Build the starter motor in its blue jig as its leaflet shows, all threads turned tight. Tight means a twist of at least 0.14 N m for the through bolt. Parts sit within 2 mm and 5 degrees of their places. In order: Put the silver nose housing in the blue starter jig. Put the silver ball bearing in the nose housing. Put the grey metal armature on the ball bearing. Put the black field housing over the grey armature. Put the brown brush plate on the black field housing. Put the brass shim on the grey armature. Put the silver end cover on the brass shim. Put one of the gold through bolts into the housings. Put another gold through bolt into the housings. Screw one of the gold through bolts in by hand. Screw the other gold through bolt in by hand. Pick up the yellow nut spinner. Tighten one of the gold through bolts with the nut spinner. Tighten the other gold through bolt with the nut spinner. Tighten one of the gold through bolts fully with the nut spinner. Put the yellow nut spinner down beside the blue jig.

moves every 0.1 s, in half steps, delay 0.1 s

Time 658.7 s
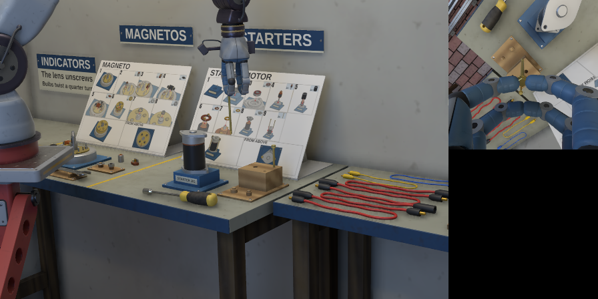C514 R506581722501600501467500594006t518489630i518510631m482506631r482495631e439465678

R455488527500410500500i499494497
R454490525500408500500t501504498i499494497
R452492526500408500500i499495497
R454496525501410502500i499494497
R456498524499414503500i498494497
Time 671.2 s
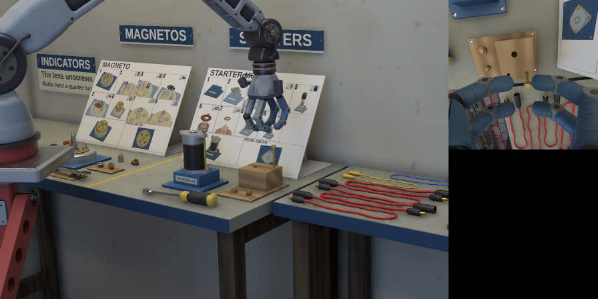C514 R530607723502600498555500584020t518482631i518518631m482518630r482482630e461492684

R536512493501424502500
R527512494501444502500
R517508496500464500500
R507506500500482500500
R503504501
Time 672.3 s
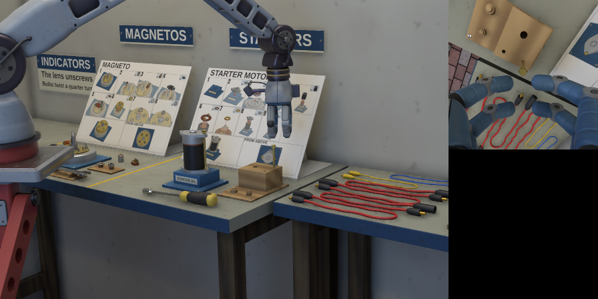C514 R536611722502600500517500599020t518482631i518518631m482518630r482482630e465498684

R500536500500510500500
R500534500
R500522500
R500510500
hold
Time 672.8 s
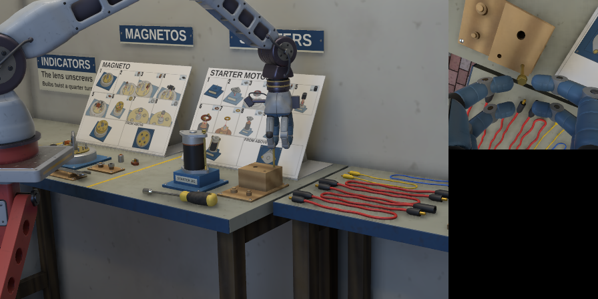C514 R536617722502600500521500598020t518482631i518518631m482518630r482482630e467502685

hold
Rt500504500i500496499m500497500r500503500
Rt500505500i500494499m500495500r500505500
Rt500505500
Rt500504500i500495500m500495500r500505500
Rt500503500i500495500m500495500r500505500
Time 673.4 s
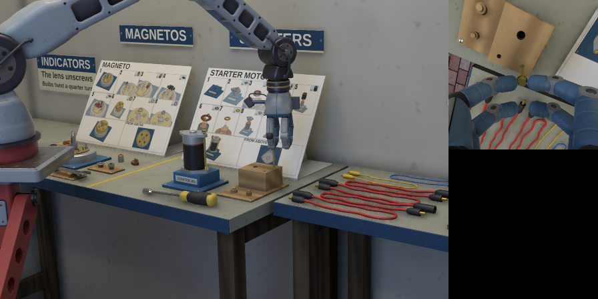C514 R536617722502600500521500598010t518487631i518512630m482514630r482486630e467502685

Rt500503500i500495500m500495500r500505500
Rt500498499i500501500m500495500r500505500
R500502500t500498499m500495500r500505500
Rm500495500r500505500
Rt500504499i500495498m500498498r500502498
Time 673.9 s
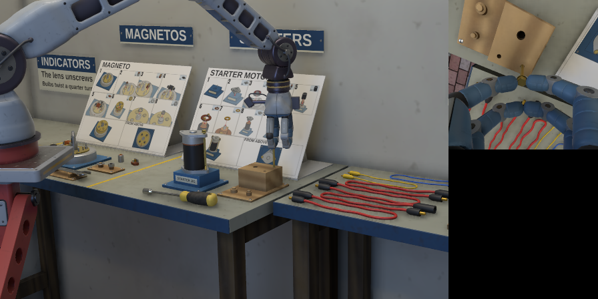C514 R536618722502600500521500598010t518486630i518512631m482507631r482493631e467502685

Rt500508497i500489495m500493495r500507495
Rt500501500i500499500m500498500r500502500
Rt500503499i500496498m500497499r500504499
Rt500506496i500491494m500491495r500509495
Rt500510494i500486491m500486490r500514490
Ri500485491
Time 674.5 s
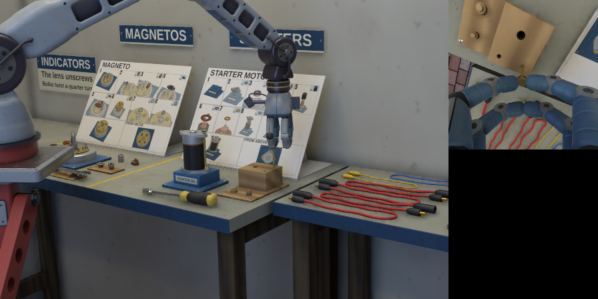C514 R536617722502600500521500598007t518488631i518511631m482506630r482494630e467502685

Rt500510494m500486491r500514491
hold
Ri500484490
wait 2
R500486500
R500464500
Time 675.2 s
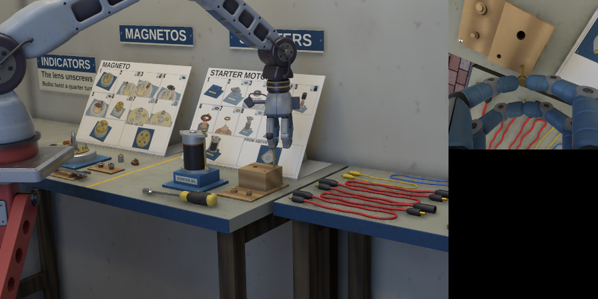C514 R536617722501600500521500598007t518488631i518511631m482506630r482494630e466501685

R500430500
R497406499500498500500
R484394505500490500500
R467400512500480500500
R442416521500464500500
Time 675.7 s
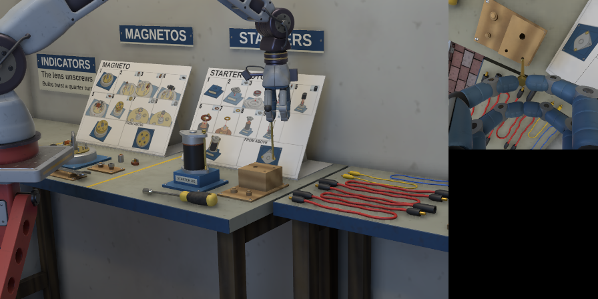C514 R533595723502600500514500599007t518488631i518511631m482506630r482494630e459487682

R425430527500452500500
R414444532498444501500
R409454532498442501500
R406462535498440501500
R403468534500438500500
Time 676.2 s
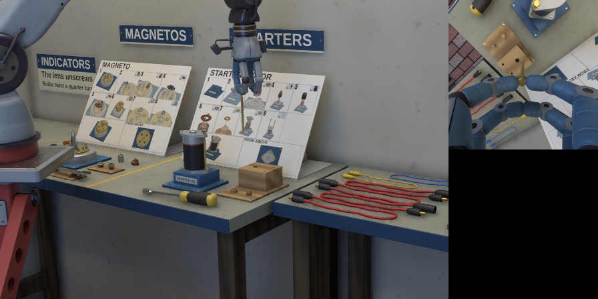C514 R512580731502600500467500594007t518488631i518511631m482506630r482494630e443471682

R404474536500438500500
R403478534499438503500
R404484536499436503500
R404490536500436500500
R407500534500440500500
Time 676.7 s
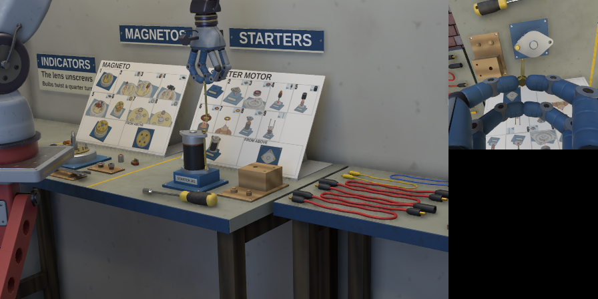C514 R487575740502600502421501562007t518488631i518511631m482506630r482494630e429462684

R415510531498446501500
R440518522499462503500
R465520513501480502500
R488516503501492502500
R497508502
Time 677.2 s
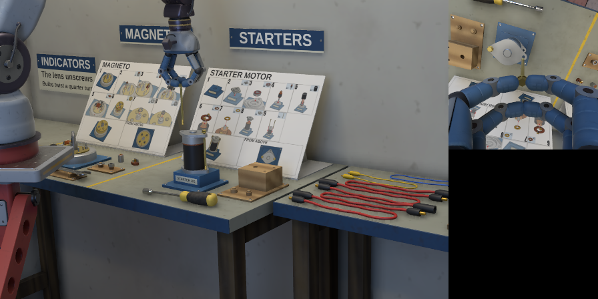C514 R474579745501600502407500537007t518488631i518511631m482506630r482494630e423460686

hold
hold
hold
R501504497
R500506496
R500510496
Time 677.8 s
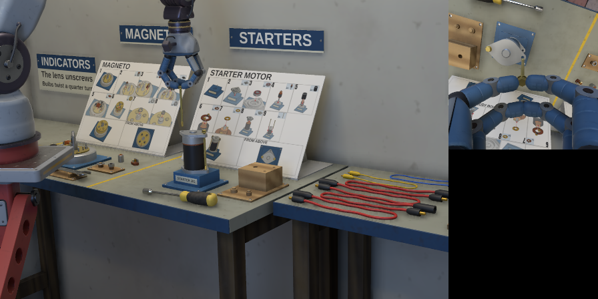C514 R473580745500600502407500536007t518488631i518511631m482506630r482494630e423460686

R499512498
R500512500
R500508500
R500506500
R500506500
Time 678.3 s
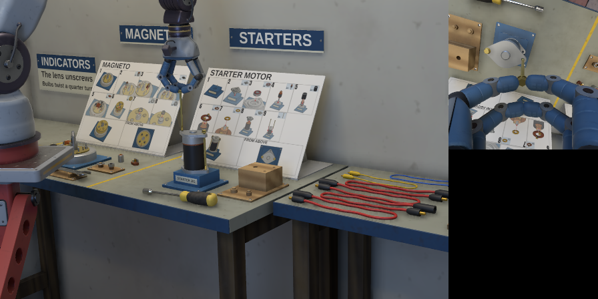C514 R473582744500600502407500536007t518488631i518511631m482506630r482494630e424461687

R500506500
R500504500
hold
R500502500
hold
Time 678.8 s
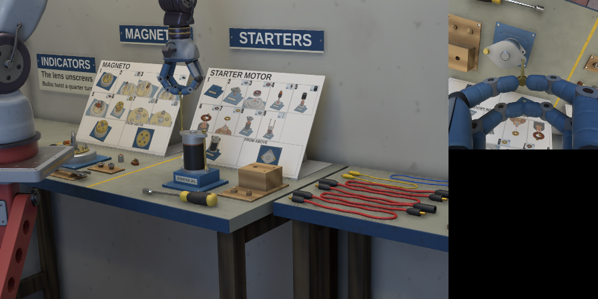C514 R473583744500600502407500536007t518488631i518511631m482506630r482494630e425462687

hold
hold
R501512502499500498500
R499526503497500499500
R499550503
R500564500
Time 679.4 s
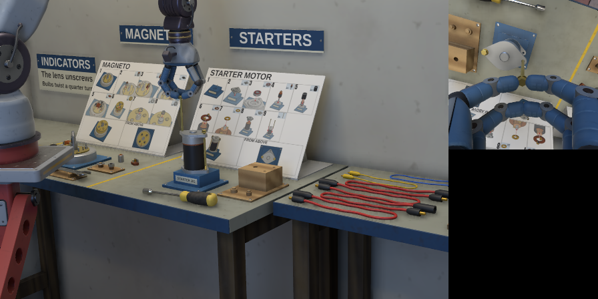C514 R473589745501600500407501536007t518488631i518511631m482506630r482494630e426464690

R500574500
R500570500
R500556500
R499536498
R500518500
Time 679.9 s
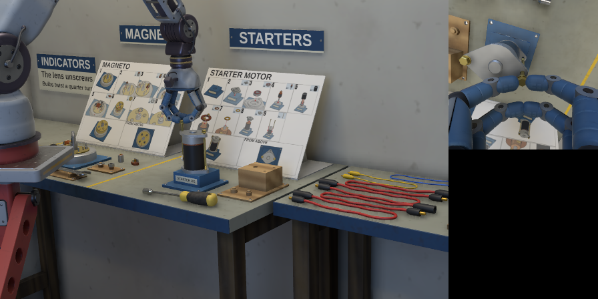C514 R473604745501600500407500536007t518488631i518511631m482506630r482494630e431471696

R500508500
R500502500
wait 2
R500504500t500512492i499482488m500483489r500517489
R501508502t500518487i499474480m500476480r500524480
R501510502t500520485i500472477m500474477r500526477
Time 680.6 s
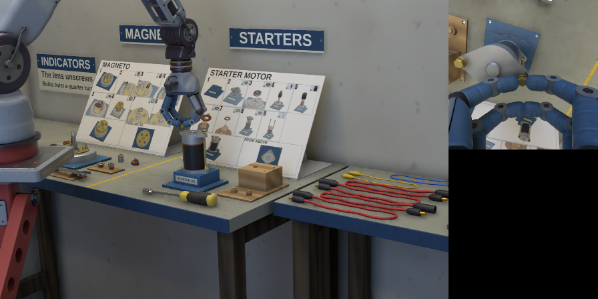C514 R473606745501600500407500536007t518488631i518511631m482505630r482495630e432473697

R500508500502500499500t501520485i499471477m500474478r500526478
R500504500511500495500t501519486
R500502500520502494500
R501502497516514495500
R505504497506534498500
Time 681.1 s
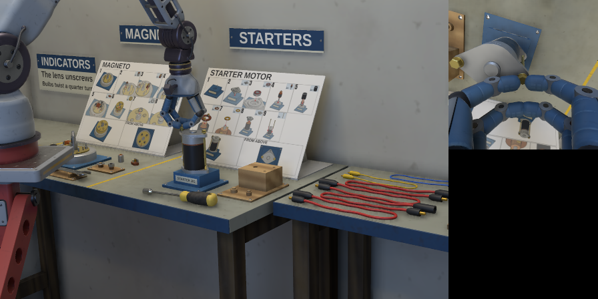C514 R474606745504600509407500537005t519490630i518510630m482505629r482495630e431470694

R507506493502564499500
R511506491500592500500
R509506487500606500500
R507506486500608500500
R504506483502608499500
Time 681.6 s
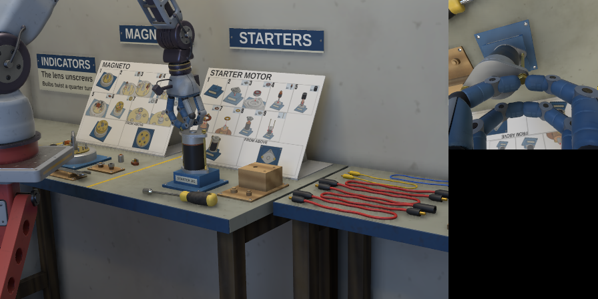C514 R476606743508599506444500583005t518490630i518510630m482505629r482495630e431470695

R501508483502612499500
R498508482500616500500
R494508483500620500500
R490506485500622500500
R487506487500624500500
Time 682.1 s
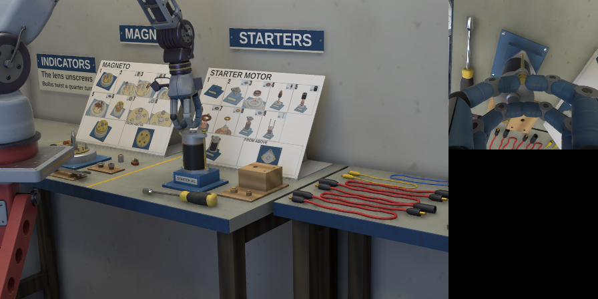C514 R476606738509600496548500588005t518490630i518510630m482505629r482495630e431471695

R484506489500626500500
R483506492499626498500
R481506496497626499500
R481506500498626501500
R482506505500626500500
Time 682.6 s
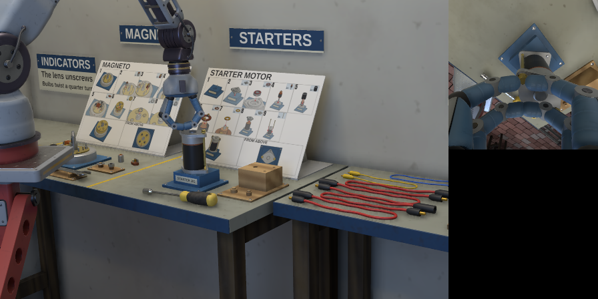C514 R472606736500599490600500498005t518490630i518510630m482505629r482495630e432472696

R482506509500624500500
R484506513500624500500
R488506515498626501500
R492506517499626503500
R496506519501626502500
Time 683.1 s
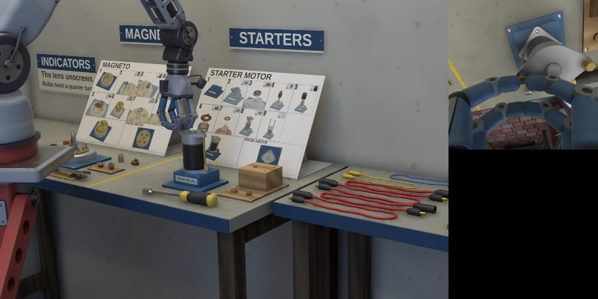C514 R467606738491600496544500410005t518490630i518510630m482505629r482495630e432472695

R501506521500626500500
R506506520498624501500
R508506516499614503500
R508506512501582502500
R506506506501546502500t500513492i500480487m500481487r500519487
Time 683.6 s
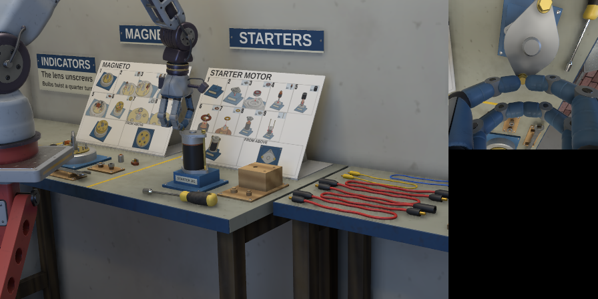C514 R468606743492599506446500416005t518490630i518510630m482505629r482495630e432471695

R504506502501520502500t500503499i500494498m500495498r500505498
Rt500499500i500500501m500499500r500501500
Ri500501500m500501500r500499500
R502506499t500498500
Rt500498500i500501500m500500499r500500499
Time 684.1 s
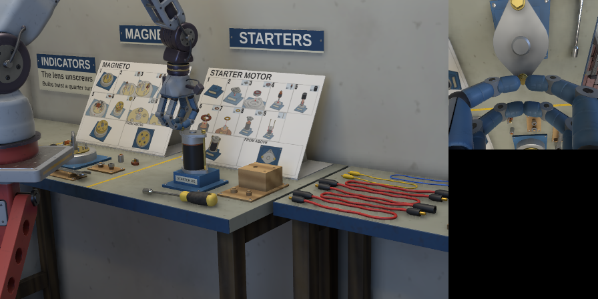C514 R468607744492599507435500424006t518489630i518511630m482507631r482493631e433471695

Rt500496500i500504500m500503499r500497499
Rt500493501i500507501m500508500r500492500
Rt500495500i500507500m500508500r500492500
Rt500499500i500503500
Ri500499500r500497500
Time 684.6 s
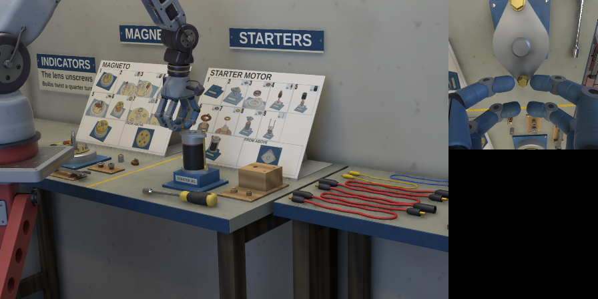C514 R468607744492599507435500424020t518482630i518518631m482514630r482486630e433471695

hold
R499500498499486498500
R496500493499446498500
R494500487500408500500
R496500483500388500500
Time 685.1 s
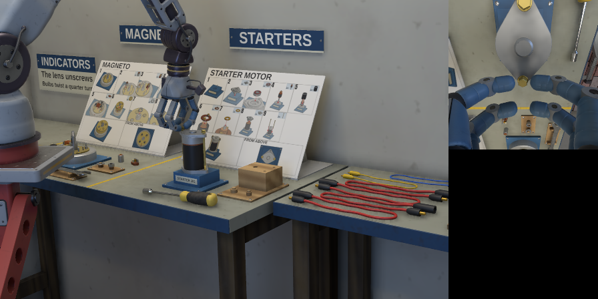C514 R468607743491599505455500411017t518484630i518516631m482515630r482484630e433472695

R498500482500384500500
R502500484500384500500
R505500485500386500500
R507500486500386500500
R510500486500386500500
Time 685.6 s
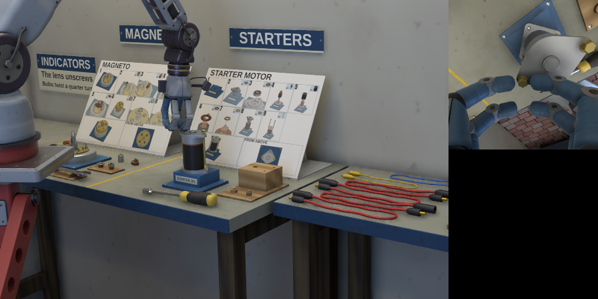C514 R468607738491599495552500415017t518484630i518516631m482515630r482484630e433472696

R512500490499384498500
R515500493499384498500
R517500496500384500500
R518500498500386500500
R516500502500386500500
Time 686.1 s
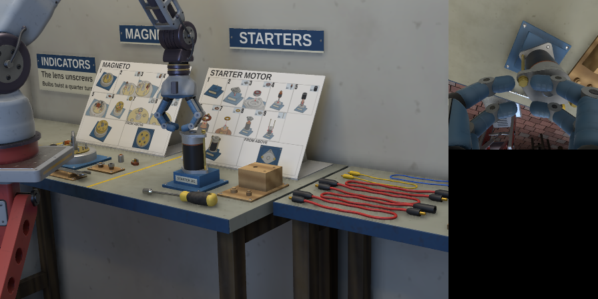C514 R471607736499599490599500490017t518484630i518516631m482515630r482484630e432472696

R516500506500386500500
R515500509500386500500
R513498513499386498500
R510500515499384498500
R505500516500384500500
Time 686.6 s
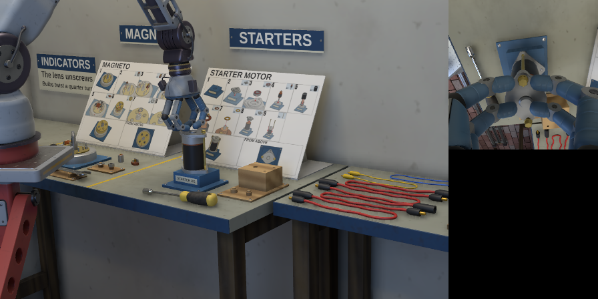C514 R476607738509599495553500585017t518484630i518516631m482515630r482484630e431471696

R503500515500386500500
R501500516500386500500
R496500517500388500500
R494500516500390500500
R490500514500392500500
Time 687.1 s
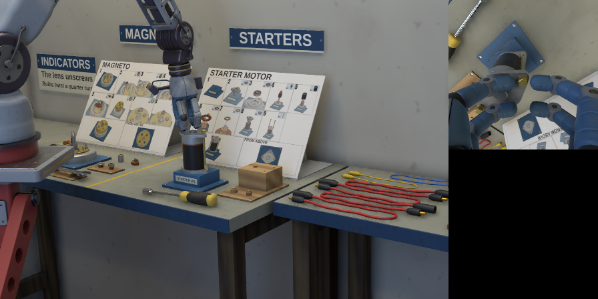C514 R476607743509599505457500590017t518484630i518516631m482515630r482484630e431470695

R490500511500392500500
R488500508500392500500
R487500506500394500500
R489500505500426500500
R494500502502466499500
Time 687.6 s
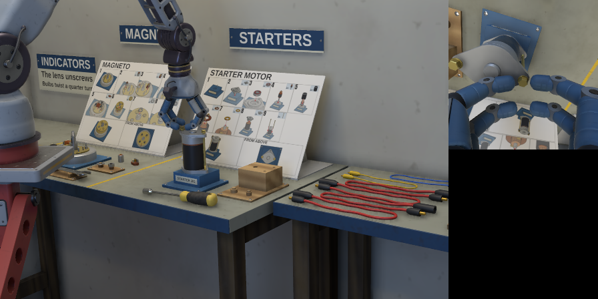C514 R473607745502599510402500520017t518484630i518516631m482515630r482484630e432471694

hold
R500500500500500500500
hold
hold
hold
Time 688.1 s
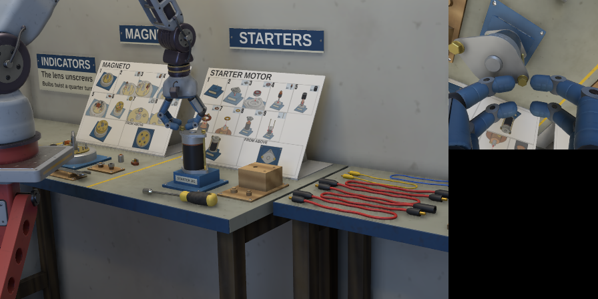C514 R472607745501599511401500513017t518484630i518516631m482515630r482484630e432471694

R502502499500502500500t500502500i500498500m500499500r500502500
Rt500505500i500495500m500496500r500505500
R500500500t500505500i500495500
Rt500504500i500495500m500495500r500505500
Rt500503500i500495500m500495500r500505500
Rt500498500i500500499m500495500r500505500
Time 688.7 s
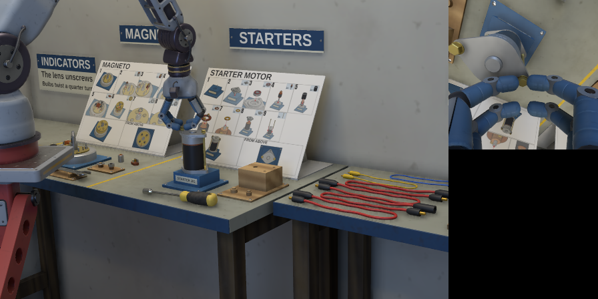C514 R472607745501599511401500514008t518488631i518512631m482511630r482490631e432471694

Rm500495500r500505500
Rm500495500r500504500
Rt500508496i500487494m500491494r500509494
Rt500516490i500477485m500482485r500519484
Rt500520486i500471477m500475477r500526476
Ri500471477m500476480r500524479
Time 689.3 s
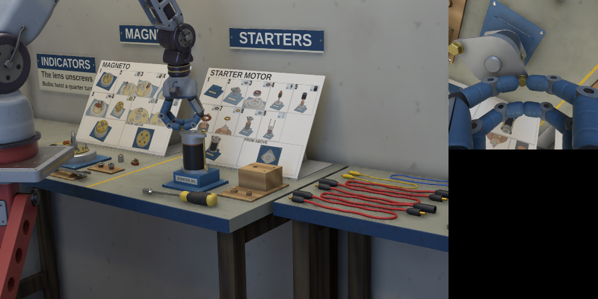C514 R472607745501599511401500514007t518488630i518511631m482505629r482495629e432471694

R503500501500502500500i500470477r500525480
R503502501500516500500
R506502498500534500500i500470476
R509502496500564500500
R513502494500590500500
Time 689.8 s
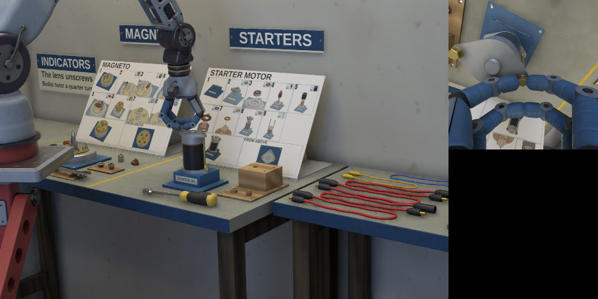C514 R473607745503599510403500525007t518489631i518511631m482505629r482495629e432471694

R513502491500606500500
R511502488500608500500
R510502486500608500500
R507502486500608500500
R504502483500610500500
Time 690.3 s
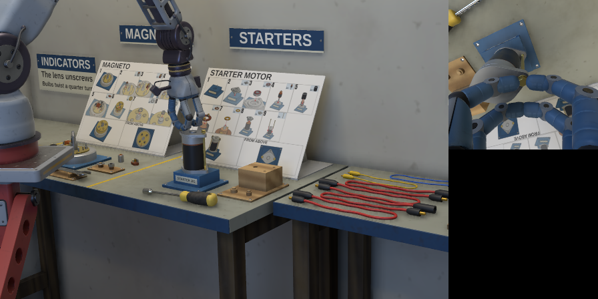C514 R476607742510599504466500594007t518489631i518511631m482505629r482495629e431471695

R501502483500614500500
R498502482500618500500
R494502483500618500500
R490502485500618500500
R487502487500620500500
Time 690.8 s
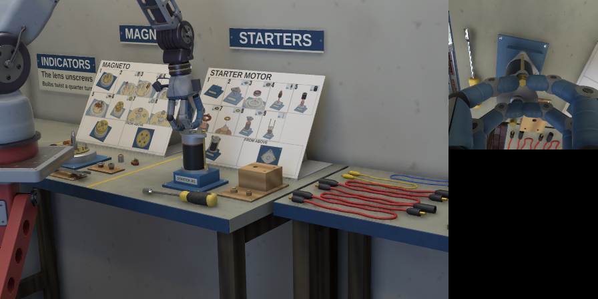C514 R476607738508599494562500579007t518489631i518511631m482505629r482495629e431471696

R485500491500620500500
R484500494500620500500
R482500498500618500500
R482500502500618500500
R483500506500618500500
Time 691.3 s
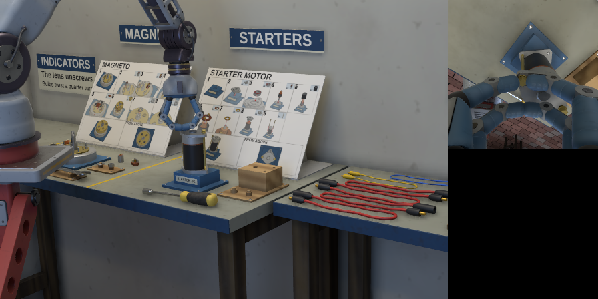C514 R471607736499599490599500485007t518489631i518511631m482505629r482495629e432472696

R484500508500620500500
R486500511500620500500
R490500514500618500500
R494500516500618500500
R498500518500618500500
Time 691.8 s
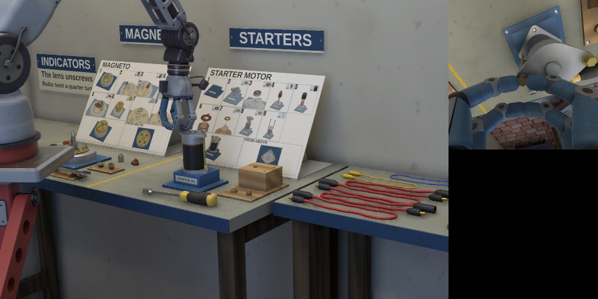C514 R467607739491599496536500407007t518489631i518511631m482505629r482495629e433472696

R500500519500618500500
R505500518500618500500
R505500516502602499500
R505500511502570499500
R503500505500538500500t500512492i500481488m500485490r500515490
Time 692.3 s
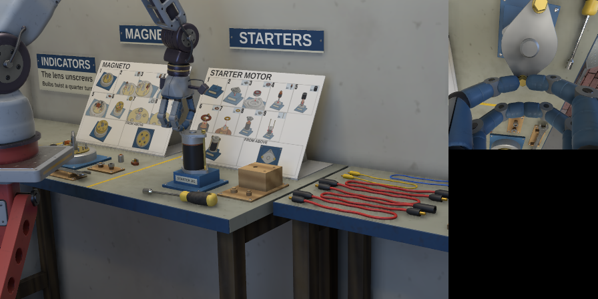C514 R468607743492599506443500418007t518489631i518511631m482505629r482495629e433471695

Rt500501499i500498499m500498499r500502499
Rt500499500i500501500m500500501r500500501
Rm500501500r500499500
Rt500498500i500501500
Ri500501500m500501499r500500499
Rt500495500i500505500m500503499r500497499
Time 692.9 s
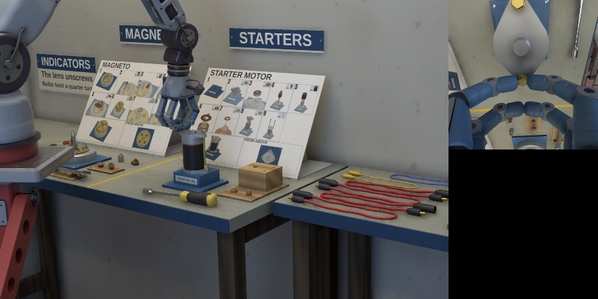C514 R468607744492599506435500424010t518487631i518512632m482508629r482493630e433471695

Ri500505499m500507500r500492500
Rt500498500m500507501r500492501
Ri500501499
Rt500501499m500503501r500497501
Ri500499500
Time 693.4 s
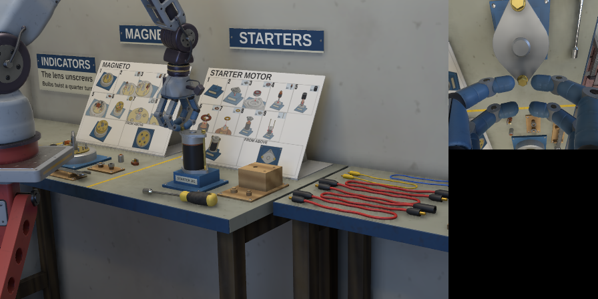C514 R468607744492599506435500424017t518483631i518517631m482515630r482485630e433471695

R499500498500480500500r500499500
R496500493500438500500
R494500487500402500500
R496500483500388500500
R498500482500386500500
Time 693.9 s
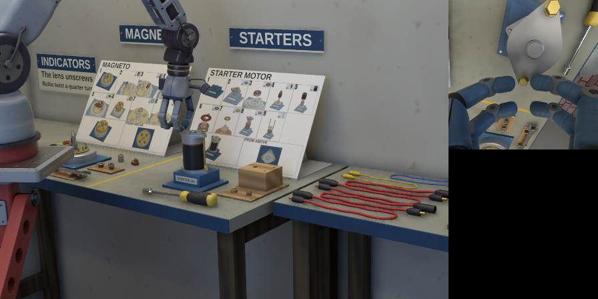C514 R467607741490599501487500401016t518484630i518516631m482515630r482484631e433472695

R501500483500386500500
R505500485500386500500
R509500485500386500500
R511500488500386500500
R512500490500386500500
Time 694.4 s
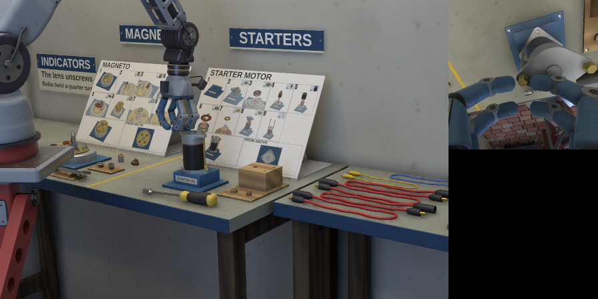C514 R469607737494599492577500437016t518484630i518516631m482515630r482484631e432472696

R516500495498384501500
R517500496498384501500
R517500501500386500500
R516500502500386500500
R516500506500386500500
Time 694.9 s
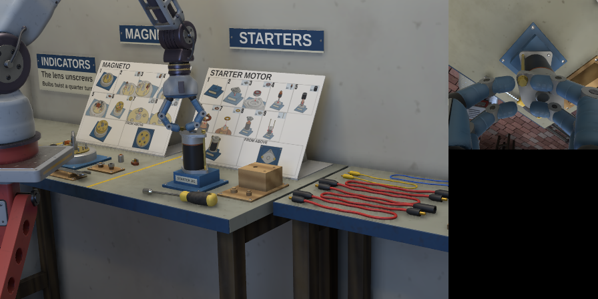C514 R473607736503599490595500532016t518484630i518516631m482515630r482484631e432472696

R515500509500386500500
R512498511500386500500
R509500513500386500500
R505500516500386500500
R504500517500386500500
